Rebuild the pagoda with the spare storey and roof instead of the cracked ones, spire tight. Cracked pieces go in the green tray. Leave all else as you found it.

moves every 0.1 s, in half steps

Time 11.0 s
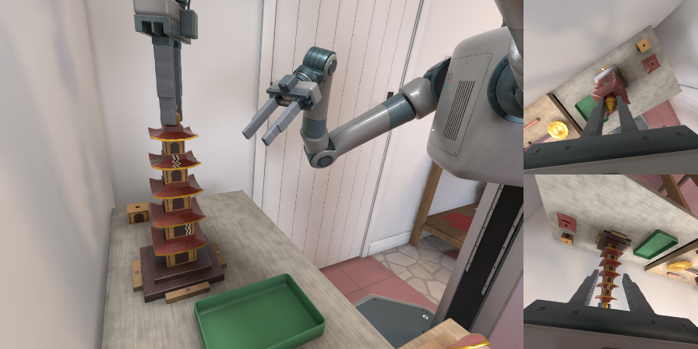C521 R496533396443564449567500426056e556559475 L461521364500600500486500599027e521449304

L504496502499366502500
L504496502500366500500
L504496502500366500500
L504496502500366500500
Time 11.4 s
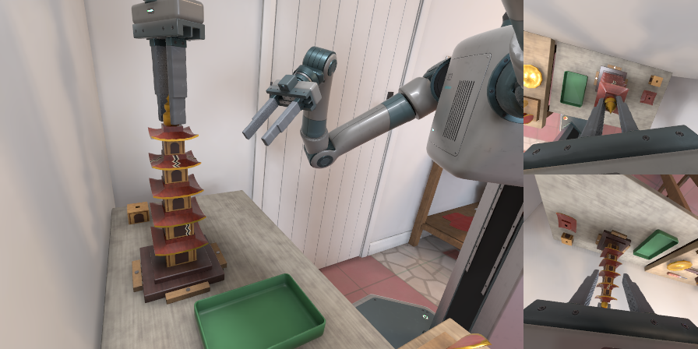C521 R496533396443564449567500426056e556558475 L461521364500600500418500557027e523444306

L504496502500366500500
L504496500499366502500
L504496500499366502500
L504496500500366500500
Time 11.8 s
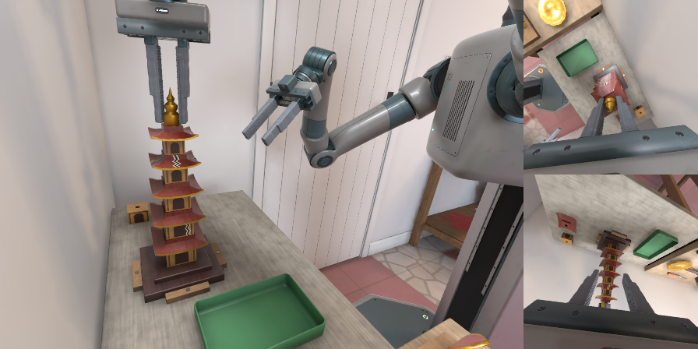C521 R496533396443564449567500426056e556559475 L461521364500600500402500479027e525439309

L504496500500366500500e502486519
L504496500500366500500e497498512
L504496500500366500500e495504506
L504496500500366500500e495504506
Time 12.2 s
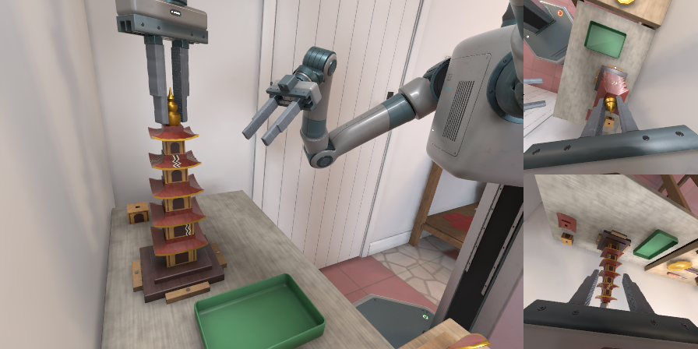C521 R496533396443564449567500426056e556559475 L461521364500600500449500414027e526437310

L505496503500366500500e493506505
L505496503500366500500e494506504
L505496503500366500500e494506504
L504496502500366500500e495506506
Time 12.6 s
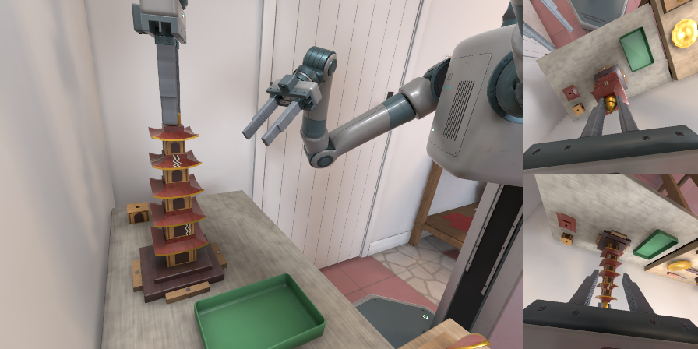C521 R496533396443564449567500426056e556558475 L461521364500600500528500404027e526436310

L504496502500366500500e495506506
L504496502500366500500e496504505
L504496502500366500500e494504504
L505496503500366500500e494504504
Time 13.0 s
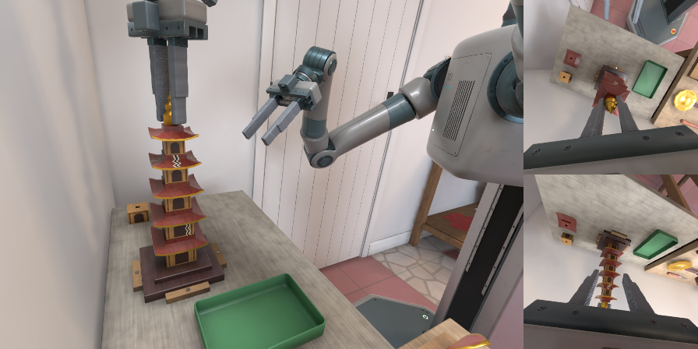C521 R496533396443564449567500426056e556558475 L461521364500600500589500455027e526437310

L505496503500366500500e496504505
L505496504500368500500e495506506
L503496504500374500500e495506506
L503496504500412500500
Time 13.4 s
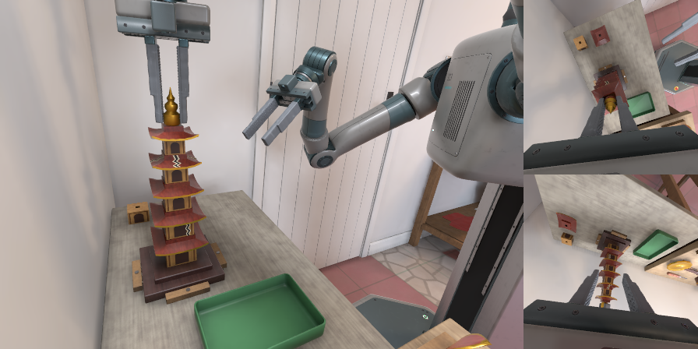C521 R496533396443564449567500426056e556559475 L461521364500600500595500532027e526437310

hold
L505496504500486500500
hold
hold
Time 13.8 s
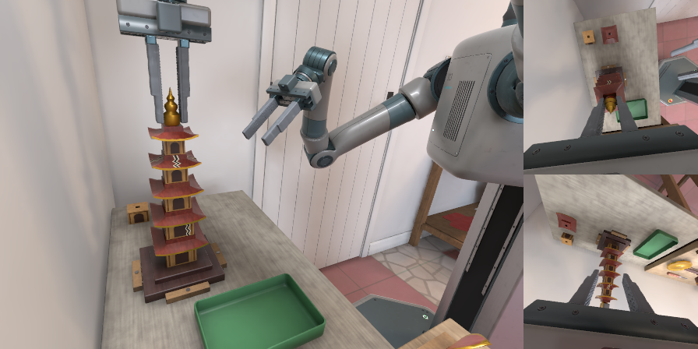C521 R496533396443564449567500426056e556559475 L461521364500600500590500543027e526436311

L503496504500546500512
L503496504500592500500
L503496504500626500500
L504498502500634500500e483540481
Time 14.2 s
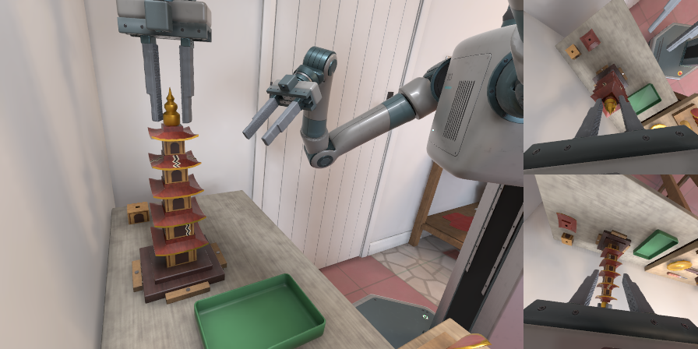C521 R497533396443564449567500426056e556559475 L461520364500600500600500491039e525439309

L502498501500634500500
L502498501500634500500
L502498501500634500500
L504498502500634500500e486532491
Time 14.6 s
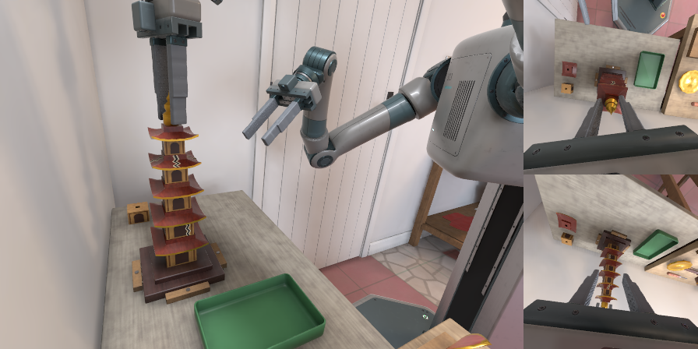C521 R496533396443564449567500426056e556558475 L461520364500600500561500421039e523445306

L504498500498632499500
L504498502498632499500
L502498501500634500500e487530496
L503498504500634500500
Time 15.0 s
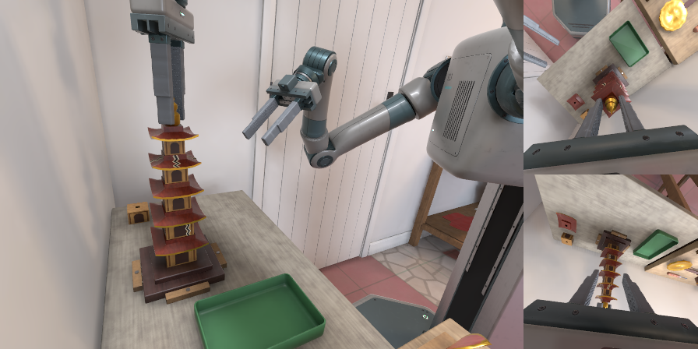C521 R496533396443564449567500426056e556559475 L461520364500600500484500401039e521449304

L502498501500634500500
L504496502500634500500e488528497
L504496502500634500500
L504498502500634500500
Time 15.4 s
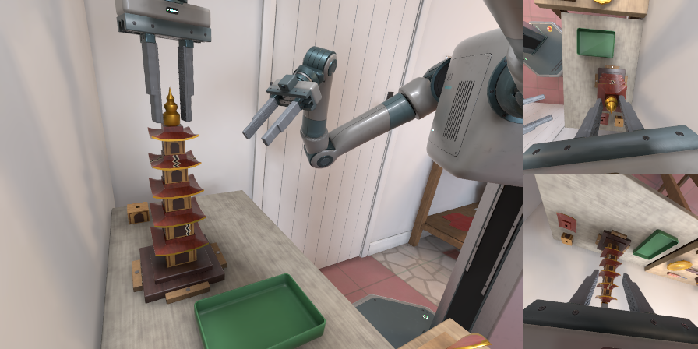C521 R496533396443564449567500426056e556558475 L461520364500600500417500445039e520454302

L502498501499634502500e489524499
L502498501499634502500
L504498502500634500500
L504498502498632499500e490524502
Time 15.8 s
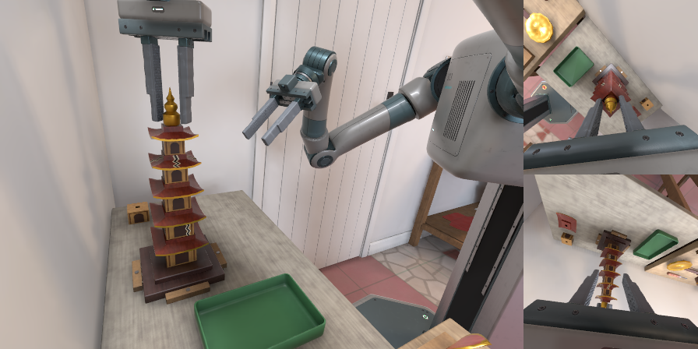C521 R496533396443564449567500426056e556558475 L461520364500600500403500523039e519457301

L504498502498630499500e494512504
L502498501500630500500
L502496501500630500500
L504496502500632500500
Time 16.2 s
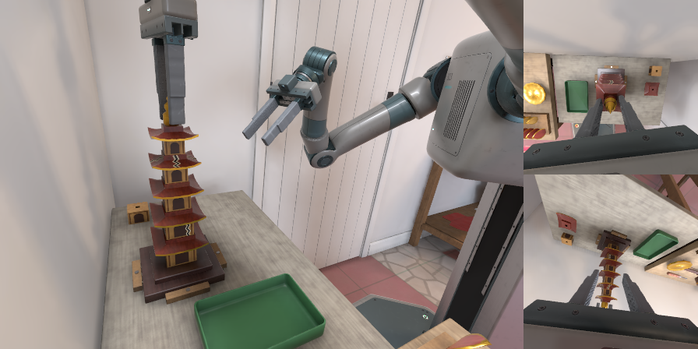C521 R497533396443564449567500426056e556558475 L461520364500600500449500586039e518459301

L504498502500632500500e499496506
L504498502500630500500
L504496502500630500500
L502496501500628500500
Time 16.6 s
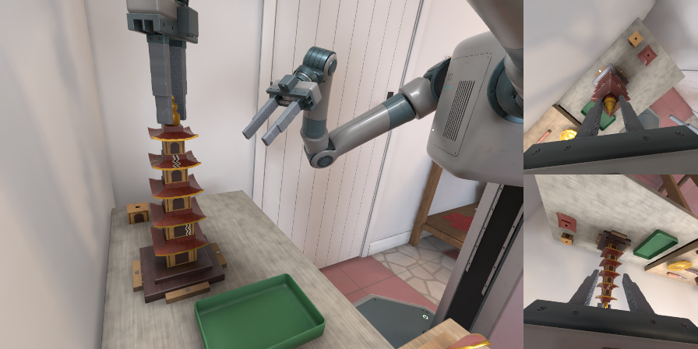C521 R497533396443564449567500426056e556559475 L461520364500600500526500597039e518458301

L502498501500596500500
L502498501500550500461
L504498502500482500500e503482508
L504498502500422500500
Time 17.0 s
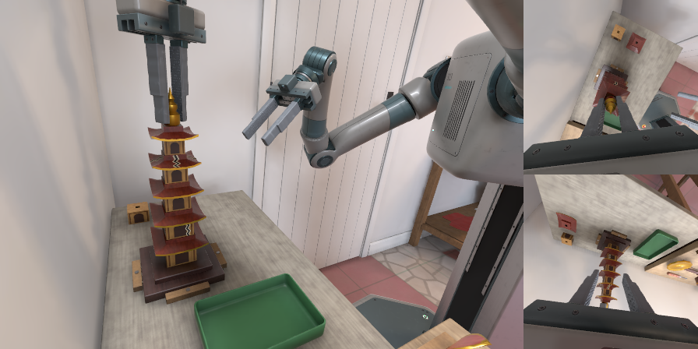C521 R496533396443564449567500426056e556558475 L461520364500600500546500589027e518458301

L505498503499384502500
L505498503499370502500
L504498502500366500500
L504498502500366500500
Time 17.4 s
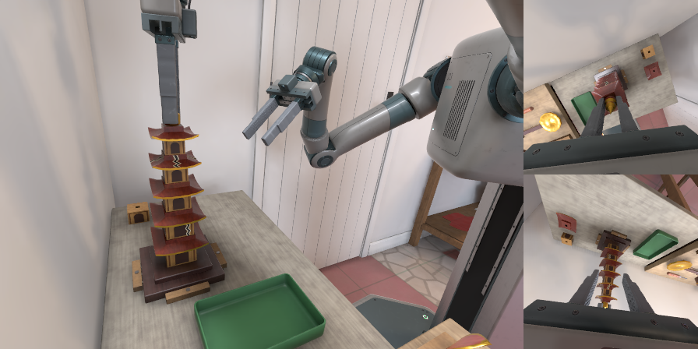C521 R496533396443564449567500426056e556558475 L461520364500600500470500595027e520453302

L504498502500364500500
L505496503500366500500e503482512
L505496503500366500500
L505496503500366500500
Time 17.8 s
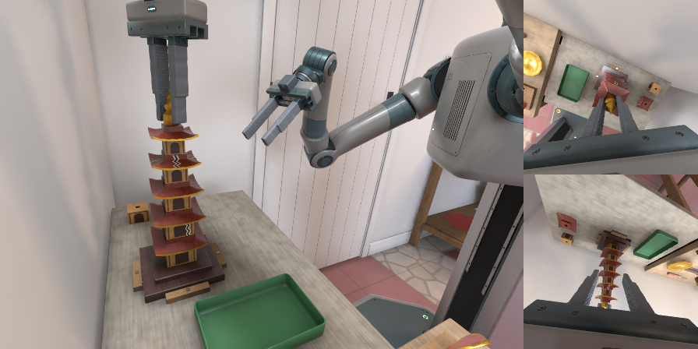C521 R496533396443564449567500426056e556558475 L461520364500600500410500543027e522449304

L504496502500368500500e501488512
L503496504500372500500
L503496504500374500500
L505496504499372502500
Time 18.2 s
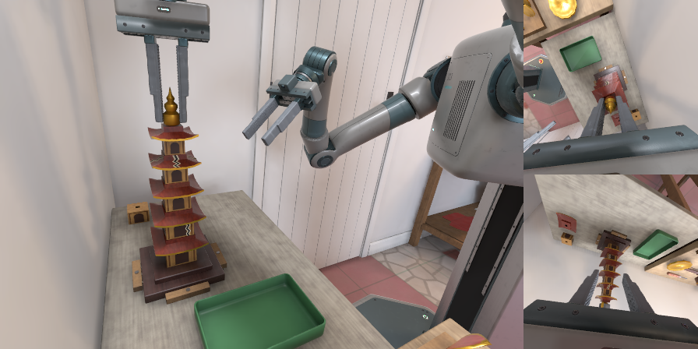C521 R496533396443564449567500426056e556558475 L461520364500600500406500466027e523445305

L505496504499368502500e505480518
L504496502499366502500
L504496502500366500500
L504496502500366500500
